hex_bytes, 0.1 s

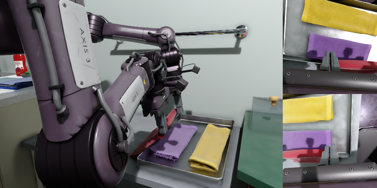R 55 265 599, 18 98 10, -42 17 -89, 2. L 139 267 771, 17 98 -12, -38 -5 -92, 2. Base. Camera 1104, -1 25 97, 100 4 0

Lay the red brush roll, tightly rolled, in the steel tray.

81A809846800800800F6D81A80184C7F980A800F6A800800800
